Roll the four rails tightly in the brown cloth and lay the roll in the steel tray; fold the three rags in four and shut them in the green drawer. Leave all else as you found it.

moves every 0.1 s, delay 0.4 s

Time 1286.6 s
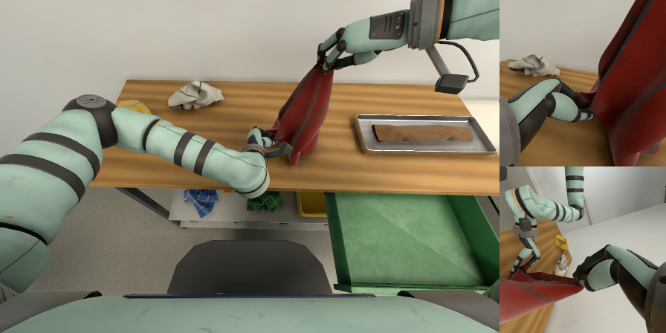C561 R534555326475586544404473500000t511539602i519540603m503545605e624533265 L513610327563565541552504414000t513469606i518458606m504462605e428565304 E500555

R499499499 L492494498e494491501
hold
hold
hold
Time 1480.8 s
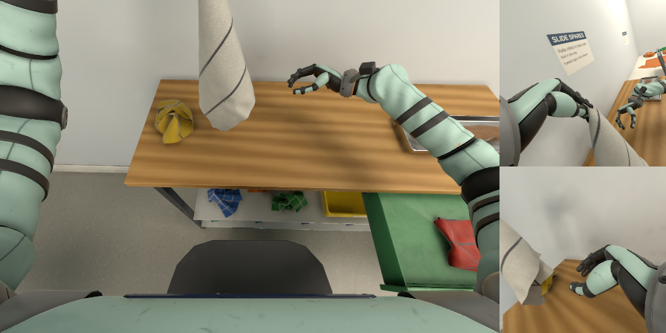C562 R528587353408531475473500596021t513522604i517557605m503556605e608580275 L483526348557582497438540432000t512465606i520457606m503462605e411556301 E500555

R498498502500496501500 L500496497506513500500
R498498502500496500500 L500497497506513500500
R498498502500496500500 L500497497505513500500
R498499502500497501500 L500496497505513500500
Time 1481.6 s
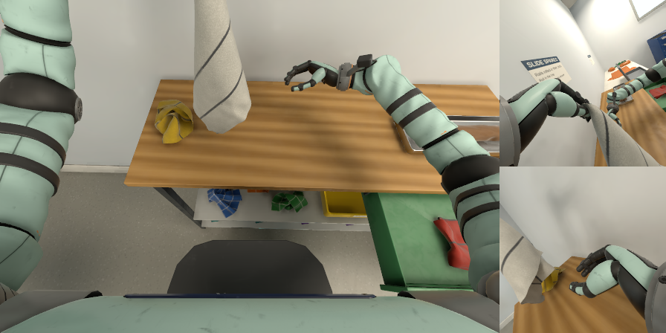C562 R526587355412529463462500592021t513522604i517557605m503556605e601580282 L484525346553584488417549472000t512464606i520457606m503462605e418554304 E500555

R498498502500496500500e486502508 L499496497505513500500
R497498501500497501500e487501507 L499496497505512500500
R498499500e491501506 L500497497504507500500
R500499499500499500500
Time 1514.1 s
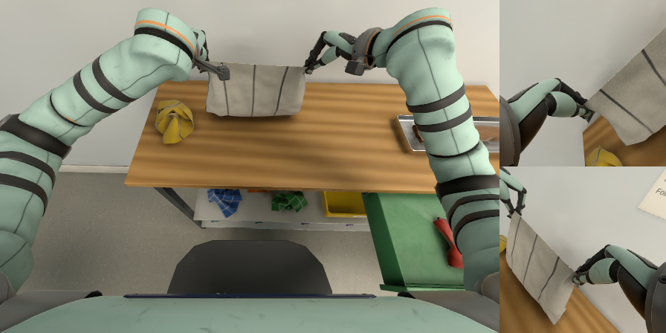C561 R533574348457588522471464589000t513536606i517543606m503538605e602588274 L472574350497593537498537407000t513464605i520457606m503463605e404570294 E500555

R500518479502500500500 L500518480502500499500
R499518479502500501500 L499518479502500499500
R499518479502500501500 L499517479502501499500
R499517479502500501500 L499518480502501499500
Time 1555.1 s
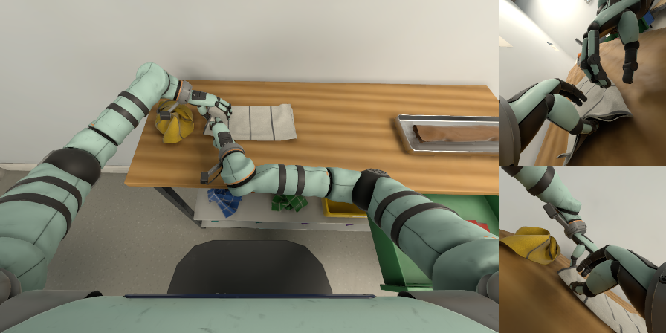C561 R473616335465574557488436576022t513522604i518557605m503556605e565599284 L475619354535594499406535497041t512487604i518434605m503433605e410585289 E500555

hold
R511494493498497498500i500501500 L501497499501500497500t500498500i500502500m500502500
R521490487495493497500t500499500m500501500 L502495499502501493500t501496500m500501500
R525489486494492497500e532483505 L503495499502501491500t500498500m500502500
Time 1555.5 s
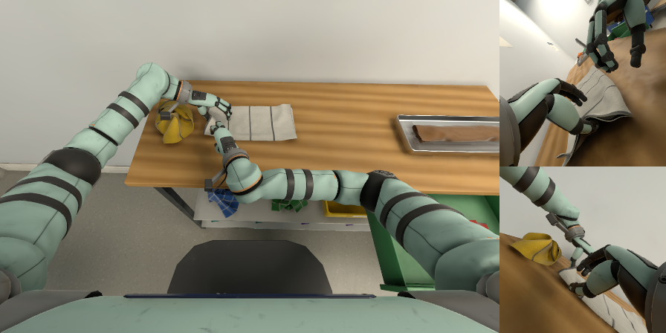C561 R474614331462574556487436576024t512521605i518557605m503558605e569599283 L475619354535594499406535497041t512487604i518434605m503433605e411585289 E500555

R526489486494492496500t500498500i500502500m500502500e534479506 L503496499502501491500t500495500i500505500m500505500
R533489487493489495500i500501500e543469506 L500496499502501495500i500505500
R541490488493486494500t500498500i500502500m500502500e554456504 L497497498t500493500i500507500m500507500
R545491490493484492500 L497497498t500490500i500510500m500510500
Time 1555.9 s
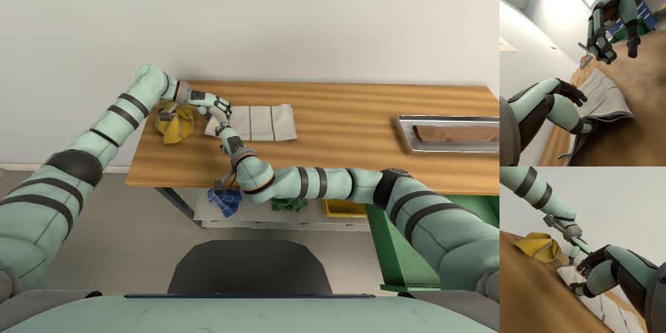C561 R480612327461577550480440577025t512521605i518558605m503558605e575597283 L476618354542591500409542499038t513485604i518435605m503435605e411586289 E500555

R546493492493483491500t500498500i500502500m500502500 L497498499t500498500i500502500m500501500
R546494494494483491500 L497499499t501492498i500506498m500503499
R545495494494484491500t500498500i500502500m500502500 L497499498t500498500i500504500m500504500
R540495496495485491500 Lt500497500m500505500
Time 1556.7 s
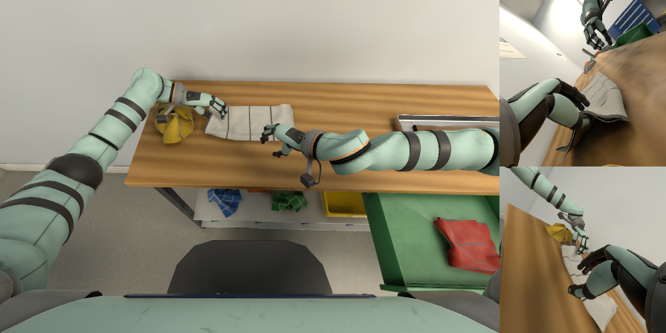C561 R516606318466593517435464567033t512517605i518562605m503562605e615554278 L474618354547588501412547500013t513474604i518448605m503447605e410588287 E500555

R500498500 Lt500496500i500506500m500505500
Lt500496500i500506499m500505500
R505499499500498499500t501499500i500501500m500501500 L501495499t500496500i500506498m500505500
R512499499499494497500t501500500i500499500m500500499 L503490499500500501500t500495500i500506498m500505500
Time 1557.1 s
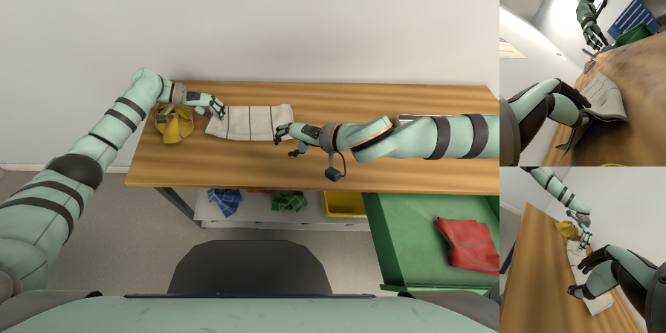C561 R521606317470595513429469563033t512516605i518563605m503563605e617546277 L474618354547588501412547500005t513471604i518454606m503453605e410588287 E500555

R517498499498492496500t500498500i500501500m500501500 L504486499500500502500t500494500m500506500
R518497499498491495500t500499500i499500500 L504485499500500502500t500493500
R518497500499491495500t500498500i500502500m500502500 L504485499500500502500t500489497i498505498m500503498
R517498500499491495500t500500499i500501500m500501500 L504486499500500502500t501482493i497510496m501506496
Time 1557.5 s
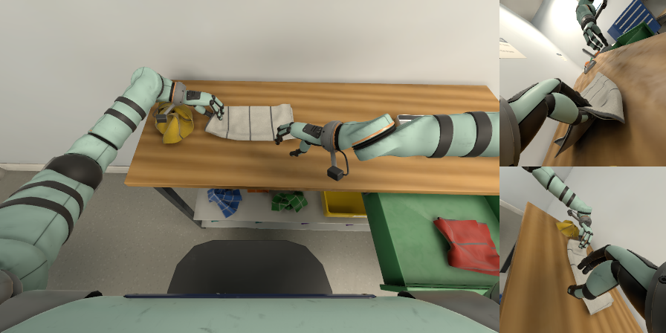C561 R523606317471595511427470562034t513516605i518563605m503563605e618545276 L474617354547588501412547500000t513469605i518458605m503457606e410588288 E500555

R517498501498491495500t500498500i500502500m500502500 L507486498500500503500t502475491i497515493m501508495
R516497502499492495500t500499500i500501500m500501500 L511486499500500503500
R516497503499492494500t500498500i500502500m500502500e474464510 L513486499500500503500
R516498502499491494500i500501500m500501500e474471510 L514486498500500504500
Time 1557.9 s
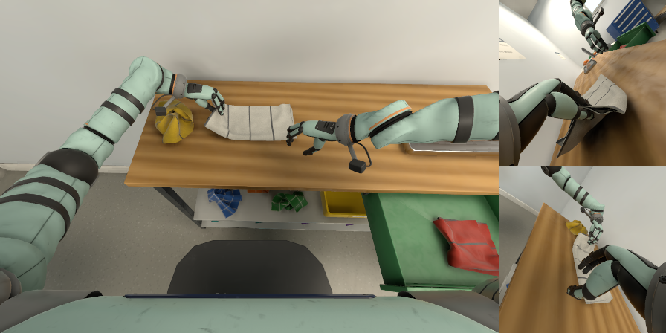C561 R531606318476597506418476552036t513515605i517564605m503564605e617531276 L476611354544590501410544500000t512468606i518458606m503459606e409585289 E500555

R517498502499491494500t500498500i500502500m500501500e482480506 L515485498500500504500
R516498503499491495500e491491503 L514486499500500504500
R512499501499493496500e496497502 L510489499
R506499500e498500502 L505494499
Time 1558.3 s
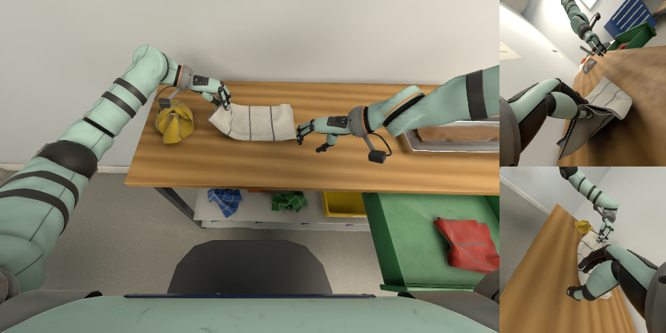C561 R539605319482598502410483541039t513513604i518565605m503566605e608514279 L481606354539592501408539500000t513467606i518457606m502460606e410582291 E500555

hold
R499498498500500499500
R499499498
hold
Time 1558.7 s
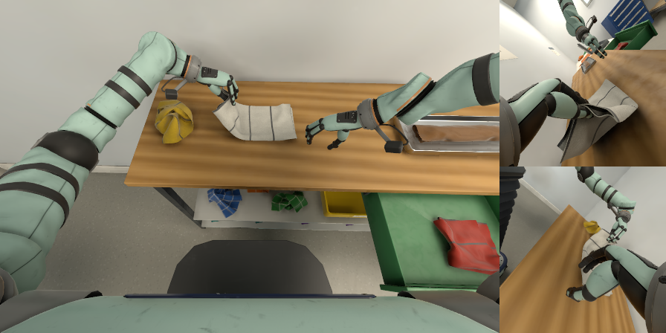C561 R545605320488599500405489530042t512512604i518567605m503566605e604508280 L486601354535594501406535500000t513467606i519457606m502460606e412578294 E500555

hold
R499498499
L499499499
R498499499
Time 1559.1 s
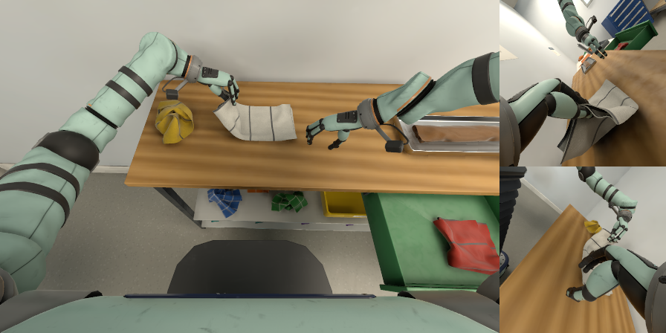C561 R545605320489599499405490530042t512512604i518567605m503566605e603508280 L486601354535594501406535500000t513467606i519457606m502460606e412578294 E500555

R499499499
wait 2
L507497499500500502500
L515495499500500504500
L519494499500500505500
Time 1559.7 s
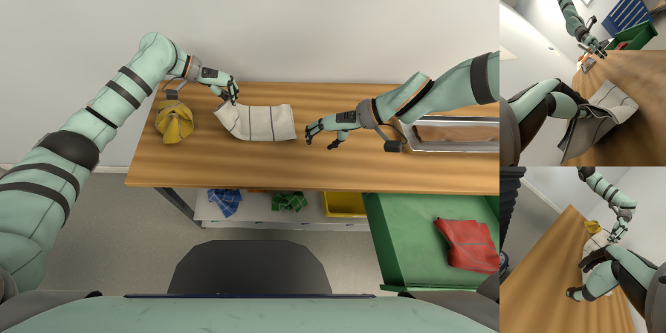C561 R545605320489599499405490530042t512512604i518567605m503566605e603508280 L486601354535594501406535500000t513467606i519457606m502460606e412578294 E500555

L519494499501500505500
L518495499501500505500e512489509
L517495499500499504500
L517497499500499504500
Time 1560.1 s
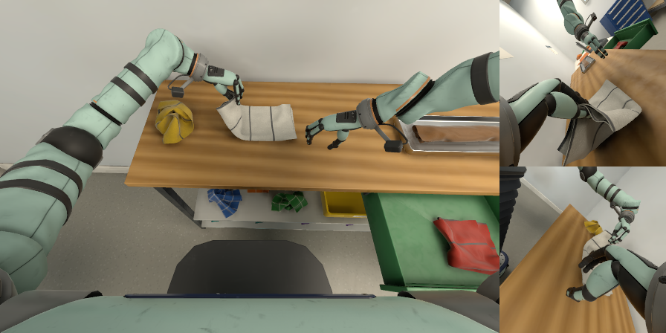C561 R545605320489599499405490530042t512512604i518567605m503566605e603508280 L490600354531595501405531500000t513467606i519457606m502460606e414577296 E500555

L518500499500500504500
L518502499500500505500
L518502498500500505500
L518502498501500504500
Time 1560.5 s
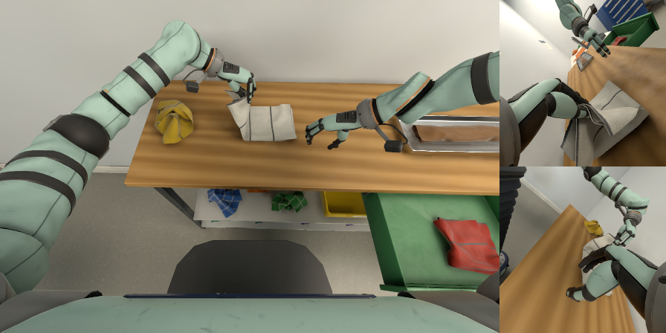C561 R545605320489599499405490530042t512512604i518567605m503566605e603508280 L499599354524597501403524500000t513467606i519457606m502460606e421572300 E500555

L517503499501500504500
L516504499500500504500
L514507499500500504500
L513508499501500505500
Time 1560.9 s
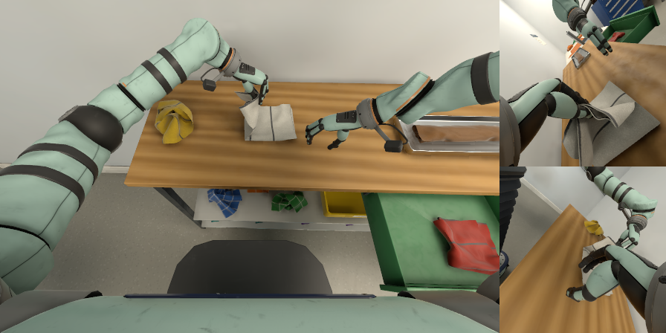C561 R545605320489599499405490530042t512512604i518567605m503566605e603508280 L507601354517599501401517500000t513467606i519457606m502460606e428570302 E500555

L514508499500499505500
L514507499500499504500
L513508499501500504500
L513511499501500506500
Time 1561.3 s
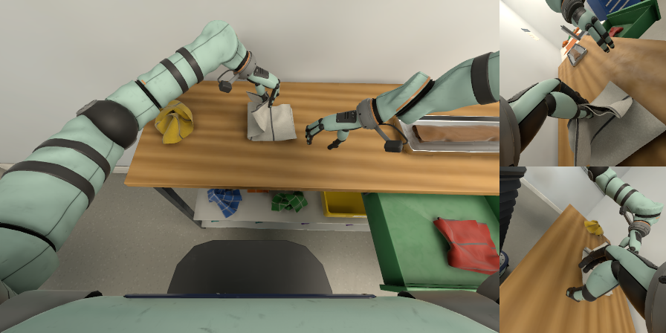C561 R545605320489599499405490530042t512512604i518567605m503566605e603508280 L513604354511599501401511500000t513467606i519457606m502460606e434568304 E500555

L513512499500500507500
L513513499500500506500
L512512499501500506500
L507506499
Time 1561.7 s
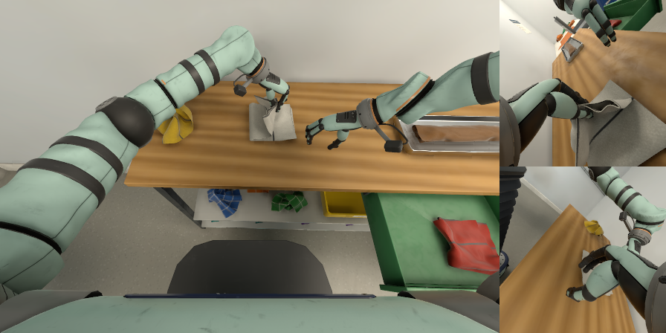C561 R545605320489599499405490530042t512512604i518567605m503566605e603508280 L519609354504600501400504500000t513467606i519457606m502460606e442567304 E500555

hold
L499498498
hold
hold
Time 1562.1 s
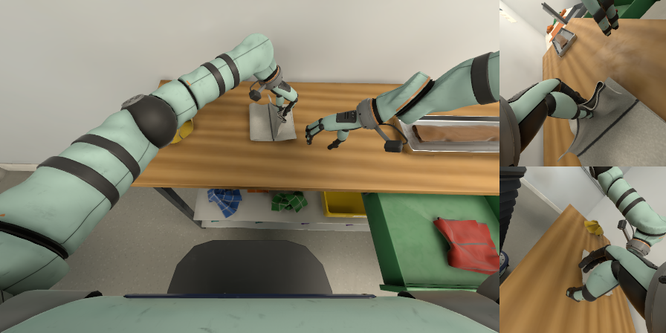C561 R545605320489599499405490530042t512512604i518567605m503566605e603508280 L524615355494600501400494500000t513467606i519457606m502460606e454565303 E500555

hold
L498498498
hold
L498498498
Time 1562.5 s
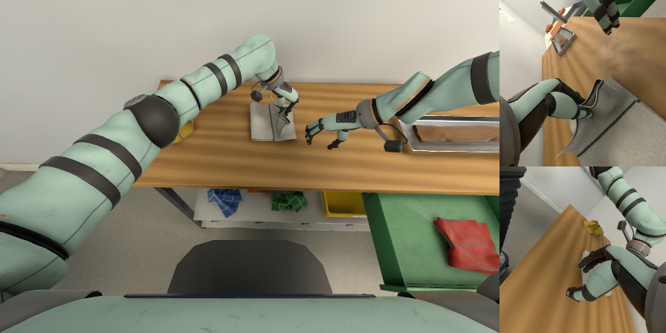C561 R545605320489599499405490530042t512512604i518567605m503566605e603508280 L525615355494600501400494500000t513467606i519457606m502460606e455565303 E500555

hold
hold
hold
L501501498500500502500
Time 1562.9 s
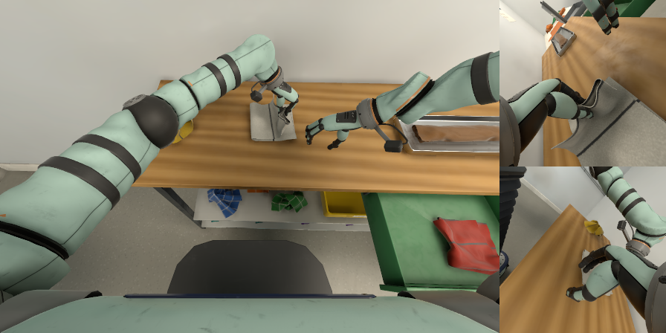C561 R545605320489599499405490530042t512512604i518567605m503566605e603508280 L524615355494600501400494500000t513467606i519457606m502460606e455565303 E500555

L503504498500500503500
L504505497500500503500
L504505497500500503500
L504505498500500503500
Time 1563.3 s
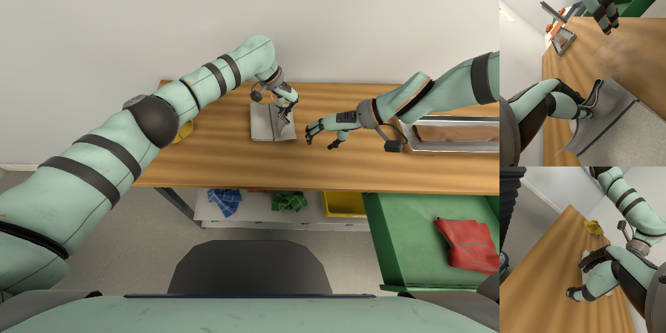C561 R545605320489599499405490530042t512512604i518567605m503566605e603508280 L525615355493600501400493500000t513467606i519457606m502460606e456565303 E500555

L504504498500500503500
L502501498
hold
L498498498501500500500
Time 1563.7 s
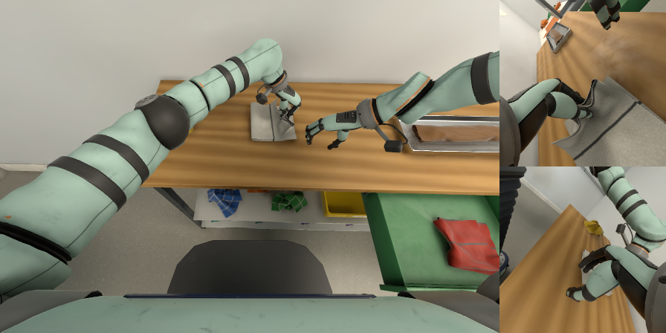C561 R545605320489599499405490530042t512512604i518567605m503566605e603508280 L527619354488599501401488500000t513467606i519457606m502460606e462564301 E500555

hold
hold
L499498498500500499500
L500498498500500496500t502481493i498513494m502506497
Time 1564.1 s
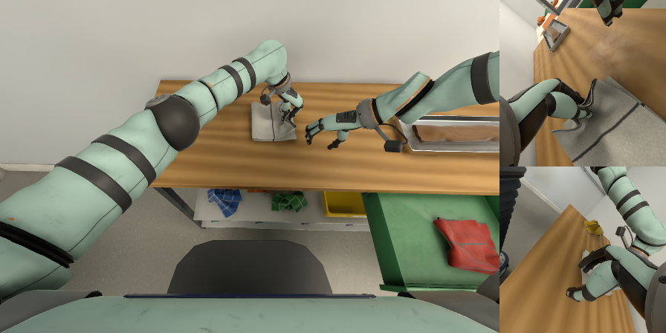C561 R545605320489599499405490530042t512512604i518567605m503566605e603508280 L528619354486599501401486500000t513467606i519457606m502460606e465563300 E500555

L500498497500500492500t501487496i498508497m501503498
L499498497500500491500t500500498i499496500m501494499
L499498498500500491500t500498498i500500499m500497499
L504498498500499492500t500504498i500495499m500492499
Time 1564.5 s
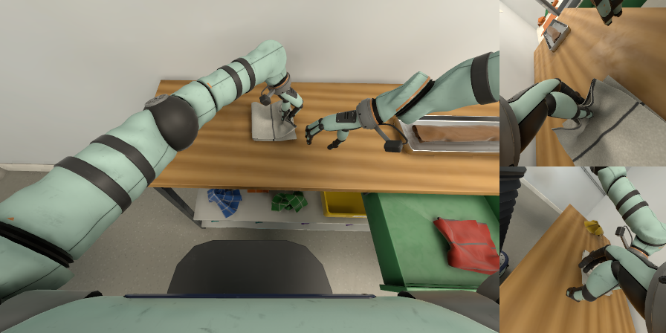C561 R545605320489599499405490530042t512512604i518567605m503566605e603508280 L528619354488599501401488500000t513467606i519457606m502460606e464563301 E500555

L509499498501498493500t500501499i500499499m500496500
L511499498501498494500t500506499i500493499m500492500
L511498498500499494500t500504500i500497500m500497500
L511498498500499493500t500508500i500492500m500493500
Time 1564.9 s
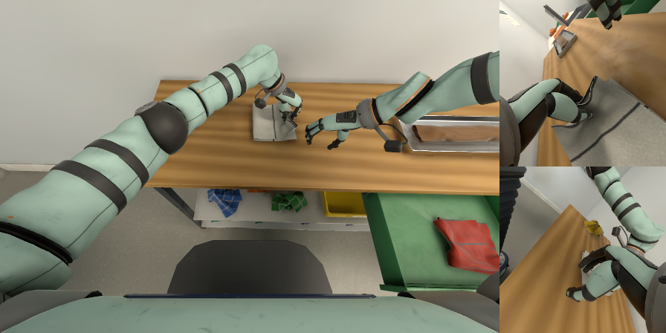C561 R545605320489599499405490530042t512512604i518567605m503566605e603508280 L530619354502600501400502499000t513467605i518454605m503455605e459568301 E500555

L511499497501498493500t500508500i500493500m500493500
L509498497501498494500i500494500
L508496497500498493500t500504500
L508495497500498493500
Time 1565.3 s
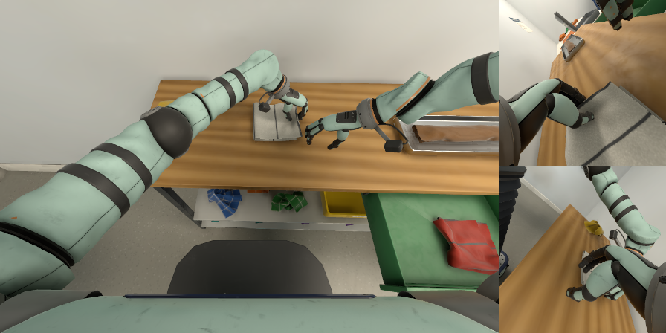C561 R545605320489599499405490530042t512512604i518567605m503566605e603508280 L535619354511599501401511497011t513473604i518448605m503448605e461570300 E500555

L507493496501498493500
L503486495501497494500
L497477495501496495500e477502505
L495473494501496495500e475499506
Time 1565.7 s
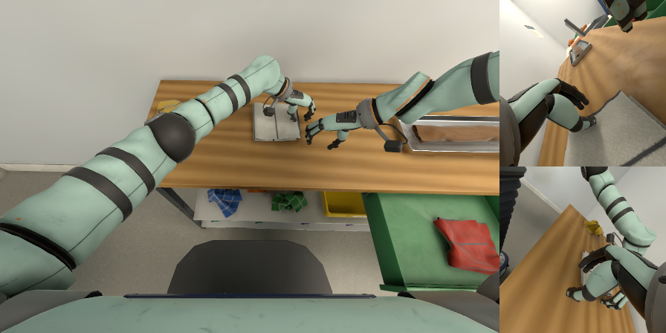C561 R545605320489599499405490530042t512512604i518567605m503566605e603508280 L540619354521598502402521494024t513479604i518443605m503442605e461572299 E500555

L495474493500496495500
L497484496
L499494498
L500498498500500499500
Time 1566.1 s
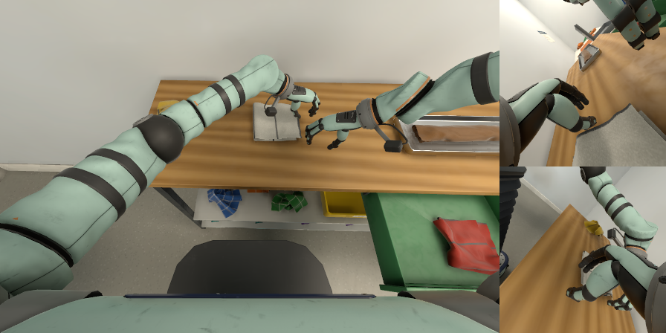C561 R545605320489599499405490530042t512512604i518567605m503566605e603508280 L541612353528596505405528490024t513479604i518443605m503442605e455574300 E500555

hold
L498498499
hold
hold
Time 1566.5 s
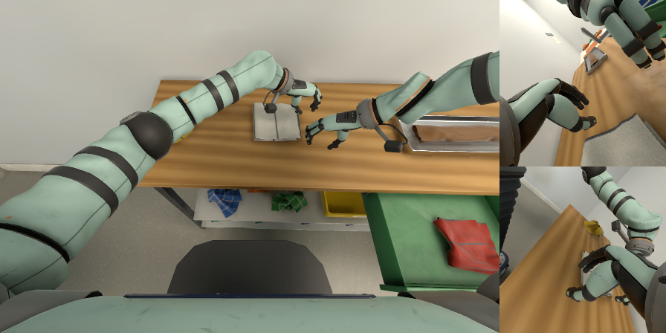C561 R545605320489599499405490530042t512512604i518567605m503566605e603508280 L541607351531595506406531487024t513479604i518443605m503442605e449573301 E500555

L484491499499496500500
L468484499497492499500
R498498499 L462482498497490499500
L461482498497490499500
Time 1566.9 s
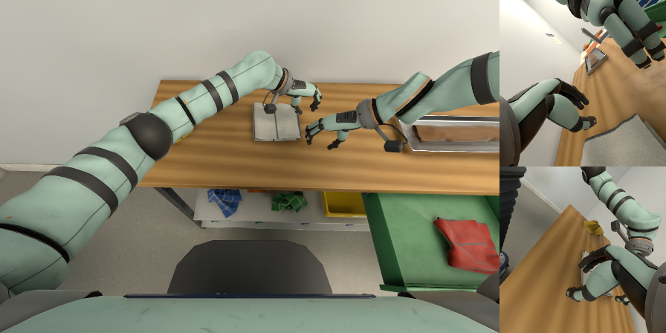C561 R545605320489599499405490530042t512512604i518567605m503566605e603508280 L541607351531595506406532487024t513479604i518443605m503442605e449574301 E500555

L462482498497491499500
R498498500m500501500 L463483498497491499500
R489498507501498498500 L459486497497489499500
R479497515501495496500 L455489495497487499500
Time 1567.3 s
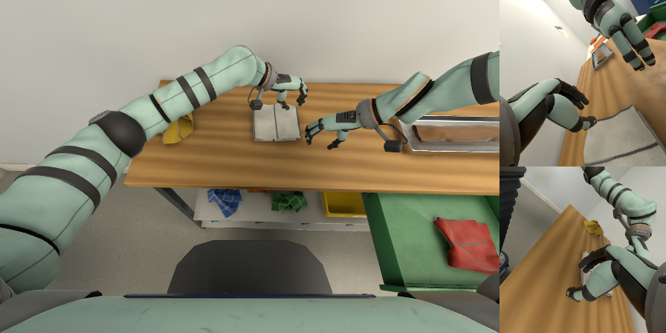C561 R545605320489599499405490530042t512512604i518567605m503566605e603508280 L528601351531595506409532474024t513479604i518443605m503442605e436573302 E500555

R474496519500494495500 L453492495496486498500
R474496519501494495500t500499500i500501500 L452492495497486498500
R475496518501494495500 L453491494497486498500
R475497517501494495500m500501500e468501516 L455492492497486498500
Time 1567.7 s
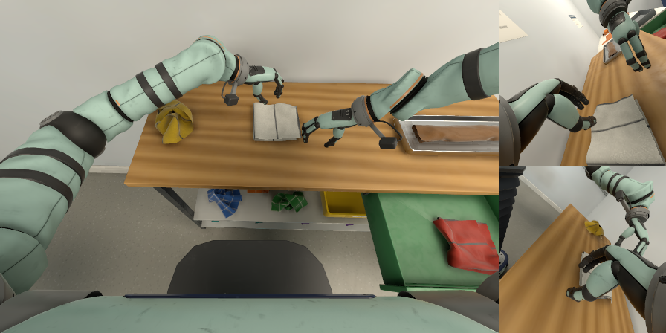C561 R542605322491600500404491528042t512512604i518567605m503567605e600508282 L511595351532594508415532459024t513479604i518443605m503442605e418571300 E500555

R476500518501495496500e475508515 L459496489498486498500
R477503518501496497500e474512516 L464499487499486498500
R477504518500496497500e474513515 L466500486499486498500
R476504518500496497500t500499500i500501500e474515514 L466501485499486498500
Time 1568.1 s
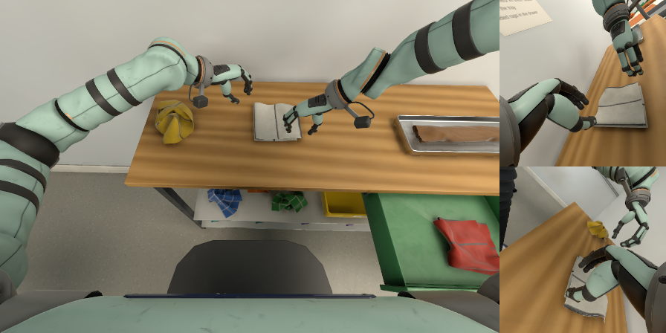C562 R530604332500600499402500517043t512511604i518567605m503567605e582505292 L489591349533594512429533438024t513479604i518443605m503442605e397569290 E500555

R476504517500496497500e475517513 L466501485499486498500
R477504517501495497500m500501500e477519512 L466501485500486498500
R477504518501495497500e478521511 L467501485500487498500
R478504517501496497500e477522509 L468501484500486498500
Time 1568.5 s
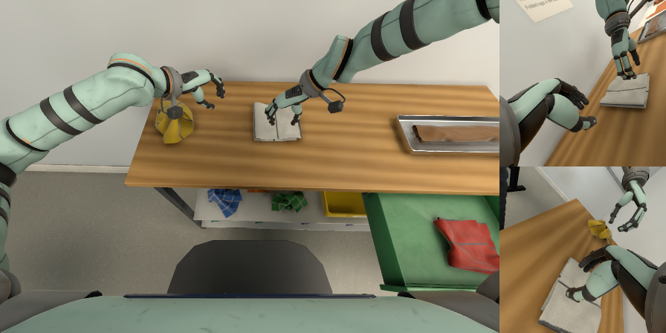C561 R519606341505600499401505511044t512511604i518568605m503568605e571510299 L473591343533593518445534424024t513479604i518443605m503442605e384569278 E500555

R483507513501497496500e480520507 L472506481501485497500
R488510510501498496500e483520506 L476510478503485497500
R491510509501498496500e485520505 L478510476505484497500
R492510508501498496500e487522505 L480510477505485497500
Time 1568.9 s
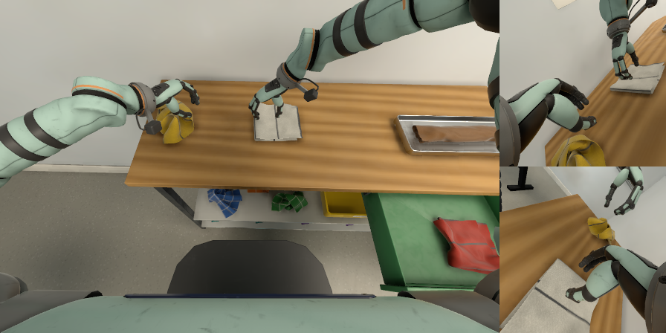C561 R509609349510599499401510503045t512510604i518568605m503569605e561518303 L458592337532591525464536414024t513479604i518443605m503442605e375569264 E500555

R496513504 L488506486503490498500
R500515500
R503516500500500500500
R502514500
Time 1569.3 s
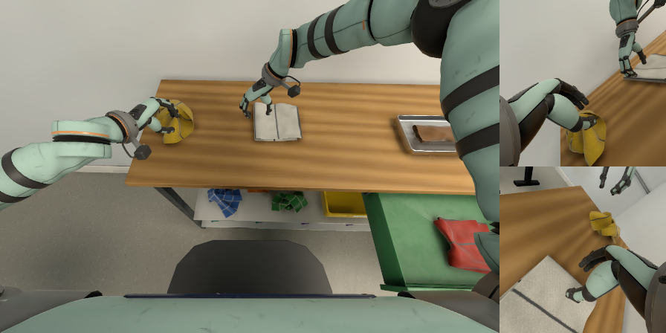C561 R505613353516599500401516500045t512510604i518568605m503569605e555524305 L448596329531588536484542410024t513479604i518443605m503442605e371574252 E500555

R501508498
hold
hold
hold
